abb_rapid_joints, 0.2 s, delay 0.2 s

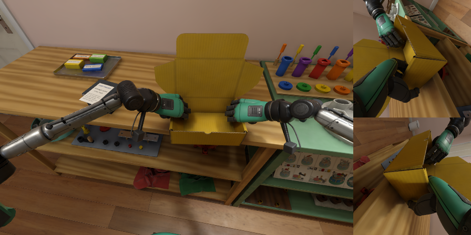R joints 57 54 -67 98 92 -36 -80, 547 -128 885, 58 10 -81, -9 99 6, 4, tips 14 42 123, 21 61 123, 4 62 126, -12 64 121, -28 65 109. L joints 43 49 -52 112 55 -50 -40, 511 102 898, 51 9 -86, -17 99 0, 40, tips 15 -28 124, 21 -86 125, 4 -80 126, -13 -72 123, -27 -65 110. Torso joints 282. Base. Head 10 43. Camera 117 14 1335, 66 13 -74, 17 -98 -2
T_ROB_R: MoveAbsJ [56.5,54.3,-67.2,98.3,92.3,-35.5,-79.7], vmax, fine, tool0;
T_ROB_R: g_MoveTo 4.1;
T_ROB_R: Set_thumb [14.0,42.5,122.5];
T_ROB_R: Set_index [21.0,61.1,123.5];
T_ROB_R: Set_middle [3.6,62.0,125.6];
T_ROB_R: Set_ring [-12.4,63.9,121.1];
T_ROB_R: Set_little [-28.0,64.8,109.0];
T_ROB_L: MoveAbsJ [43.0,48.7,-51.6,112.1,55.0,-50.3,-39.6], vmax, fine, tool0;
T_ROB_L: g_MoveTo 40.1;
T_ROB_L: Set_thumb [15.3,-27.7,124.3];
T_ROB_L: Set_index [21.0,-85.9,125.3];
T_ROB_L: Set_middle [3.9,-79.7,125.9];
T_ROB_L: Set_ring [-12.9,-72.4,122.7];
T_ROB_L: Set_little [-27.0,-65.1,109.5];
Set_torso [281.9];
Set_base [0.0,0.0,0.0];
Set_head [10.1,43.0];

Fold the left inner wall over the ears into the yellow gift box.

T_ROB_R: MoveAbsJ [55.5,54.3,-67.4,98.1,92.0,-34.1,-81.0], vmax, fine, tool0;
T_ROB_R: g_MoveTo 0.0;
T_ROB_R: Set_thumb [17.8,64.1,111.6];
T_ROB_R: Set_index [20.7,53.2,120.7];
T_ROB_R: Set_middle [4.1,52.8,122.0];
T_ROB_R: Set_ring [-12.2,62.6,120.8];
T_ROB_R: Set_little [-27.8,63.0,108.5];
T_ROB_L: MoveAbsJ [39.9,51.5,-49.6,112.0,60.0,-43.3,-42.6], vmax, fine, tool0;
T_ROB_L: g_MoveTo 35.8;
T_ROB_L: Set_thumb [15.3,-31.6,124.3];
T_ROB_L: Set_index [21.0,-85.8,125.3];
T_ROB_L: Set_middle [3.9,-79.7,124.9];
T_ROB_L: Set_ring [-12.0,-69.7,121.5];
T_ROB_L: Set_little [-27.1,-63.3,108.7];
Set_head [10.1,42.9];
